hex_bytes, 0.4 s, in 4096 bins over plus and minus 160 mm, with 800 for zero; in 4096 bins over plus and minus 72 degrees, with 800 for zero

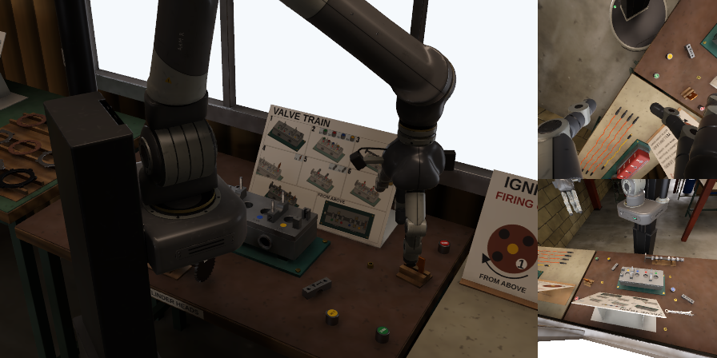R 234 667 965, 1 100 0, 3 0 100, 91, tips 0 -65 176, 30 125 157, 0 50 178, -30 125 157. Base. Camera 1078, 0 51 86, 100 0 0

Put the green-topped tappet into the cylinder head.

8A4A72C008078019899A480088E7FC80080080080076E73A800800800800800800
